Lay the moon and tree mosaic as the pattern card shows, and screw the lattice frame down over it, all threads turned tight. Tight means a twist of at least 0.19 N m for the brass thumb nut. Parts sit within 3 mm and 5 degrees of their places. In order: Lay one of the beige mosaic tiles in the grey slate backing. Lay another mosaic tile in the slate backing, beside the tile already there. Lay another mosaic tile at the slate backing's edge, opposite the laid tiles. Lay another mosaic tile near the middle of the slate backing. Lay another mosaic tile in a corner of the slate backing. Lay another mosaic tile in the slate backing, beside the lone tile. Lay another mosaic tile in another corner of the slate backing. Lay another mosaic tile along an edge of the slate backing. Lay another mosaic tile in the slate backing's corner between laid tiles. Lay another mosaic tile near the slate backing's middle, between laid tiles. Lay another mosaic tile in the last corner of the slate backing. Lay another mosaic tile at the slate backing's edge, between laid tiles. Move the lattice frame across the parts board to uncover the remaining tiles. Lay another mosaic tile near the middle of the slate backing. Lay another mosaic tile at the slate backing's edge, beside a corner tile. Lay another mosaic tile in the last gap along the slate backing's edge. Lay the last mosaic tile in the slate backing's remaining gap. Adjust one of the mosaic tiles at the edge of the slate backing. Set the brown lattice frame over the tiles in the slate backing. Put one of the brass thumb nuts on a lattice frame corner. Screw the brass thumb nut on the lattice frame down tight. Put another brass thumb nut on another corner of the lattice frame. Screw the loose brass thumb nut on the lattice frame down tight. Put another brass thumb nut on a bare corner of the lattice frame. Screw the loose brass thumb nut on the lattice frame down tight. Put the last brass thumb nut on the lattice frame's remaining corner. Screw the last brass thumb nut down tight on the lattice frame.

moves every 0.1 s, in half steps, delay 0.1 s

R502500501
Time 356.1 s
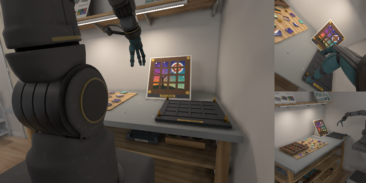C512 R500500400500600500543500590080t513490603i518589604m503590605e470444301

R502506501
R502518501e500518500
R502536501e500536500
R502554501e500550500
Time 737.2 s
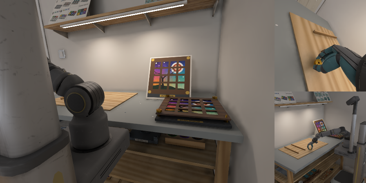C512 R378553484500600500484500599017t512525605i519554605m503555605e403488383

R627438513500512500500e538450496
R655462510500514500500e548448500
R666480505500516500500
R668494498500516500500
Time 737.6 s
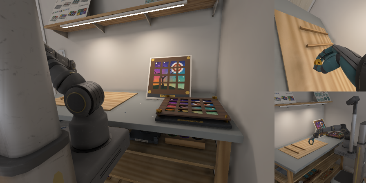C512 R404542485500600500492500600017t512525604i519554605m504555605e411479383

R666498493498514499500
R665500486498514499500e561458506
R665500480498514499500e561462504
R664500474500514500500e564464501
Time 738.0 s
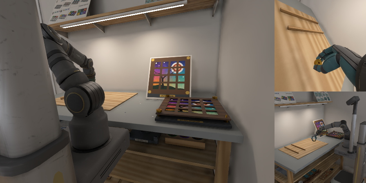C512 R429542483499600500499500600017t512525604i519554605m504555605e423471384

R664498469500514500500t503517495
R663500463501514498500
R660500458501514498500
R658500451498514499500
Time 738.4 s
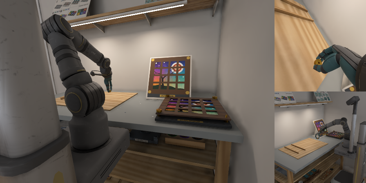C512 R458542477500600500508500600017t512525604i519554605m504555605e436465383

R657498447498514499500e564484494
R656498443498514499500e557488495
R653500438500514500500e553492496
R649500430500514500500e548494498
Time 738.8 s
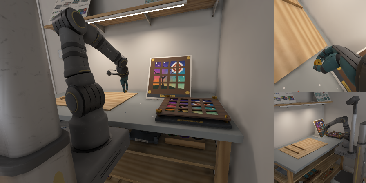C512 R489542466499600500517500599017t512525605i519554605m504555605e447462382

R648500426501514498500e540498505
R645498421501514498500e535502516
R642500418498514499500
R639500413498514499500
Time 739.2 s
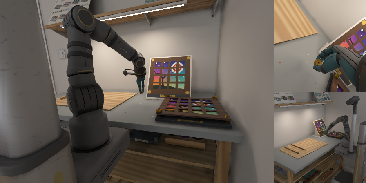C512 R511542454500600500524500597017t512525605i519554605m504555605e454462383

R636500408500514500500
R634500401500514500500
R631500396500514500500e555526544
R627500391498516499500e563530542
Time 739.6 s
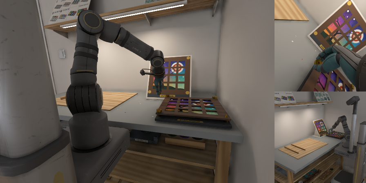C512 R535542437499600500532500595017t512525605i519554605m504555605e463465390

R623500388501516498500e572532534
R618500385501516498500e581534522
R613500379501514498500
R608500376498514499500
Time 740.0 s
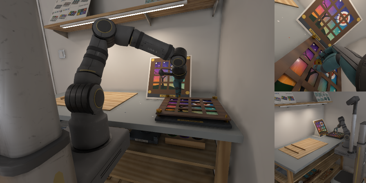C512 R556542417500600500541500591017t512525605i519554605m504555605e476471395

R605500371500516500500
R600500367500516500500
R595500364501516498500t504517495e593548463
R581500375499514498500
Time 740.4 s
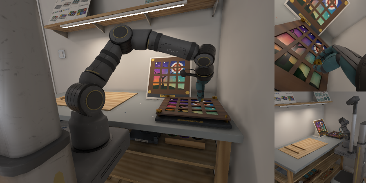C512 R576542391499600500550500587017t513525605i519554605m504555605e493479390

R563500395499512498500
R540500430500508500500
R520500464500506500500
hold
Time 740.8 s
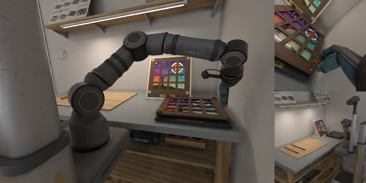C512 R584543377499600500554500584017t514525605i519554605m504555605e502484384

Rt501512497i498492498m500496499
hold
hold
Rt500513496
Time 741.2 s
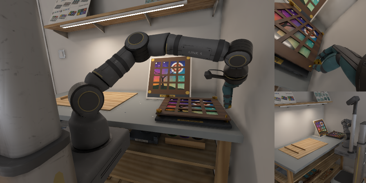C512 R585543376500600500555500583018t514524605i517554606m504555605e502484384

hold
R498498501
hold
hold
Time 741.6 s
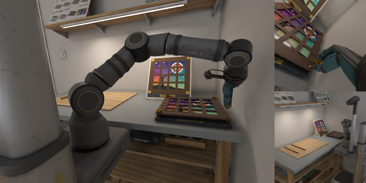C512 R585543376500600500555500583018t513524605i517554606m503555605e502484384

hold
R500518500
R500534500
R500542500
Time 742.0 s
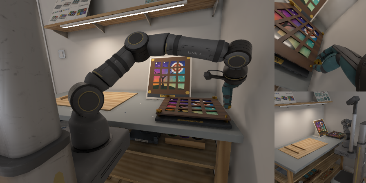C512 R584545376500600500555500583018t513524605i517554606m503555605e503485384

R499532502
R499522502
R499518502
R500514500t500512496i500492497
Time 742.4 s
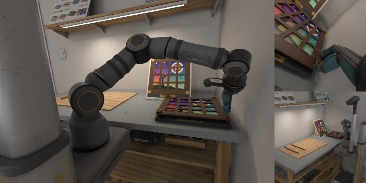C512 R584550376500600500555500583018t513524605i517554606m503555605e503486384

R500512500500508500500
R502508501500546500500e475488531
R501504502500588500500e448476556
R501502502500620500500t500514496
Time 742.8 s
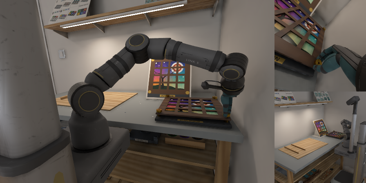C512 R584552376499600500573500569018t513524604i518553605m504555605e500484389

R502502501500632500500t500516496i500492498
R502502499500636500500t502517495i500491497m500495498e440526600
R502500499498628499500t502517495i499490497m500494498
R502498499499590498500
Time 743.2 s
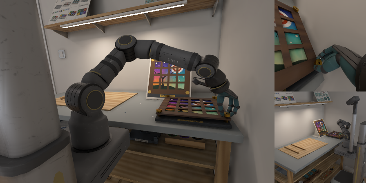C512 R585552376499600501600501496017t512525604i518554605m504555605e489487405

R502498499
hold
hold
hold
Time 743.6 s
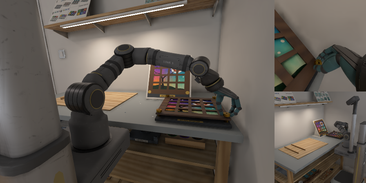C512 R585552376501600501597500476019t512523605i518554605m503555605e488491410

Rt501509498i500495499m500497499
Rt500501500i501500500m500499500
Rt500499500i500501500m500501500
Rt500499500i499502500m500502500
Rt500499500i499502500m500503500
Rt500498500i500503500m500503500
Rt500491499i500508500m500508500
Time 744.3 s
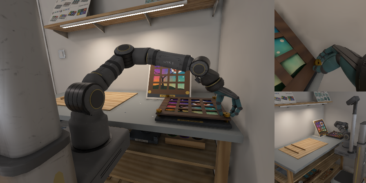C512 R585552376500600501597500477024t512521605i517557605m503558605e488491409

Rt500490499i500508500
Rt500493500
Rt500498500
hold
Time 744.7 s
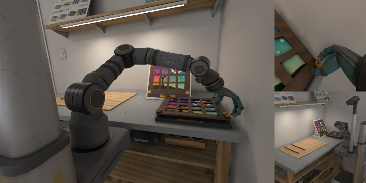C512 R585552376500600501597500477039t512513604i517565605m503565605e488491409

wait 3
R498500501500476500500
R496502501498434501500e513450443
R496500501498394501500
R498496499500372500500e549458401
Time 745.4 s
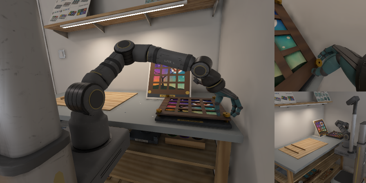C512 R584553376499600500600501508039t512513604i517565605m503565605e490484402

R499492502501364498500
R501494502502364499500
R501496511498388493500
R503498526491434487500e521514485
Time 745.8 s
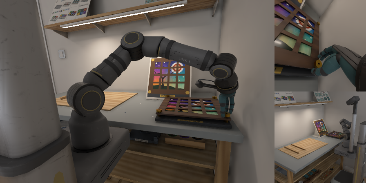C512 R585552377501600499564500577039t512513604i517565605m503565605e501484387

R500498537487472480500e482494520
R498498539484494475500e463482536
R501498533487500478500t501503500
R507500527t500505500
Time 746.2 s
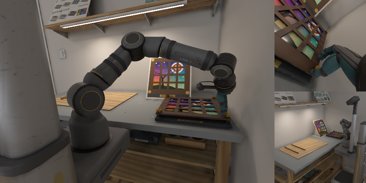C512 R585551382515599491554500584044t513508605i517565605m503565605e497482391

R515500521495500495500t500507500
R524500513t499509500
R526500505t497509499
R526502495t494508499
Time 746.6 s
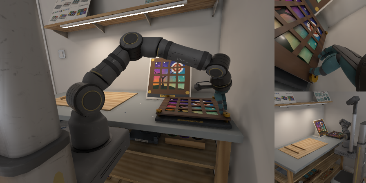C512 R588551385517598489554500584038t518514605i517565605m503565605e497484392

R523500485t493505499
R518500478t492501500
R509500475t494498500
R500502475t496495500
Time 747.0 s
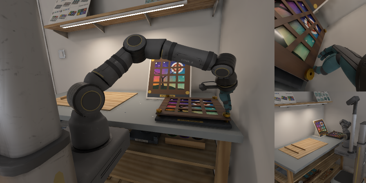C512 R591551382517598489554500584031t511521604i517565605m503565605e500485390

R490500477t498493501
R483500479t500491501
R477500486t502489501
R474502497t505489501
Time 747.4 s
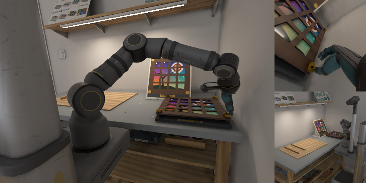C512 R589551379517598489554500584034t507518603i517565605m503565605e500484389

R474502505t506490501
R477502515t508493501
R484500523t509498501
R493500525t507502501
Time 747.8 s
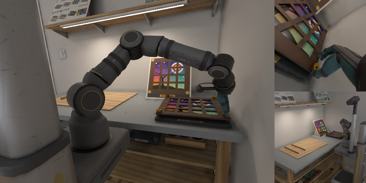C512 R585551380517598489554500584045t513507605i517565605m503565605e496481390

R500500525t504504500
R508500523t501505500
R516500517t498505500
R522500512t496505500
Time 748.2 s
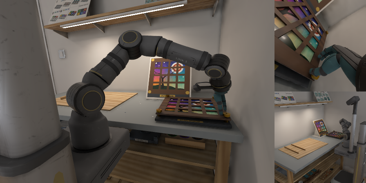C512 R586551384517598489554500584042t517511605i517565605m503565605e496482391

R524500502t495504500
R524500494t494503499
R523500485t492503499
R518500478t491500499
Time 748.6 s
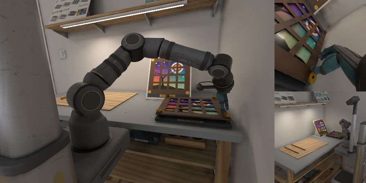C512 R590552385517598489555500584034t516518604i517565605m503565605e499484390

R509500473t492497500e512510493
R500500471t493494500e507504496
R491500473t495492501
R483500477t498490501
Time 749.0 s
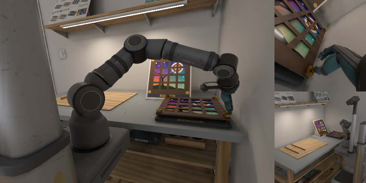C512 R591551381517598489554500584032t507521603i517565605m503565605e500485389

R477502486t502489501
R474500495t504489501
R474502503t506491501
R477500515t508495501
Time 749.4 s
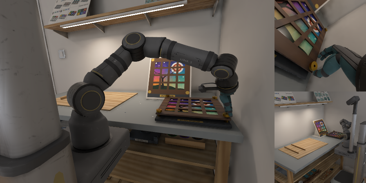C512 R587552379517598489554500584044t507508604i517565605m503565605e498483390

R484500521t507500501
R494498523t505503501
R502498523t504504500
R508498523t501505500
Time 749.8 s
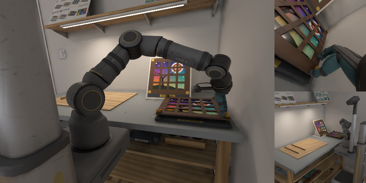C512 R585552382517598489555500584045t515507605i517565605m503565605e496481391

R516500519t499507500
R522502512t498506500
R524500502t497507499
R526502495t494507499
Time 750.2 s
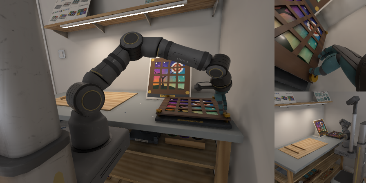C512 R588552385517598489555500584038t519514605i517565605m503565605e498483391

R523500485t492505499
R518500480t491501499
R509500473t492498500
R500500471t494495500
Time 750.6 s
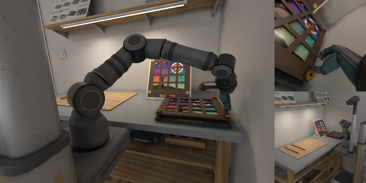C512 R591552383517598489554500584031t512521603i517565605m503565605e500485390

R491500473t496492501
R483502479t498490501
R477502484503500505500t501488502
R474500489508500515500t504488502
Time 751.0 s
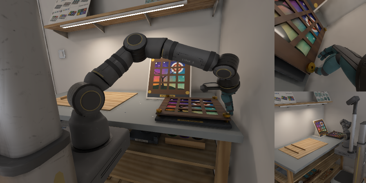C512 R589551379517598489554500584035t505517603i517565605m503565605e500484388

R477500494512500518500t506491501
R484500498509502513500t508495501
Rt505500500
Rt502504500
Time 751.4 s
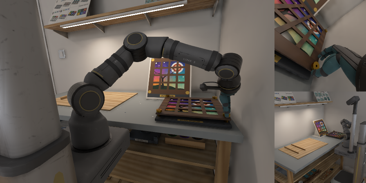C512 R586552378509599495555500584044t512508605i517565605m503565605e501484387

hold
Rt500504500
R498500506
R496500514t500503500e495502511
R494498523497498495500t500504500
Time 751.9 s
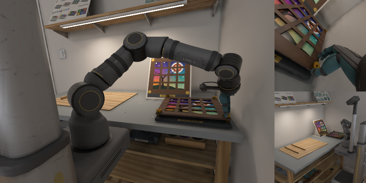C512 R586552379509599494555500583041t512511605i517565605m503565605e500484387

R494498529491498487500
R499498529490500483500t500506499
R507500527493500488500
R515500521t499509499
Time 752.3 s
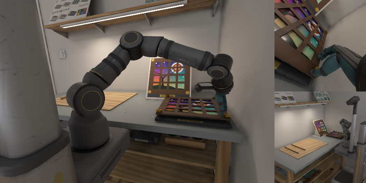C512 R585552383516598490555499584043t514510605i517565605m503565605e496482391

R523500514t498509499
R526500505t496509499
R526500495t494507499
R523500485
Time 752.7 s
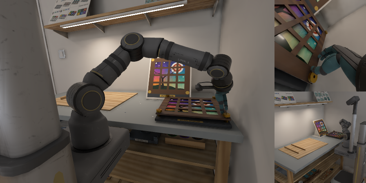C512 R589552385516598490555500584033t516519604i517565605m503565605e498484391

R518500480t494499500
R509500475t496497500
R500500475t497494501
R492500475t498492501
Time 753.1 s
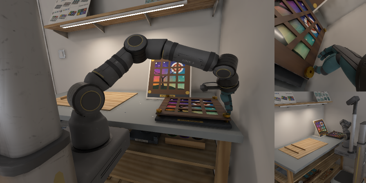C512 R591552381517598490554500584030t510523603i517565605m503565605e501485389

R482500481t500490502
R476500487t502488502
R472502495t504488502
R474502505t506490501
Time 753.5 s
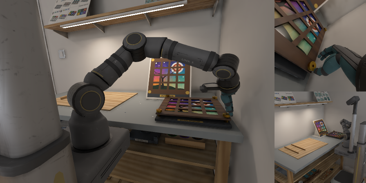C512 R588552378517598490555499584040t506512604i517565605m503565605e499483388

R477500515t508495500
R486498521t506499500
R494498523t504502500e490500516
R500500523t501504500
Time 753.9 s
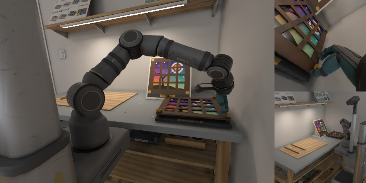C512 R585552381517598490555499584044t515508605i517565605m503565605e496481390

R508502523t498505500
R516500519t498506500
R521500514t497507499
R526500505t496508499
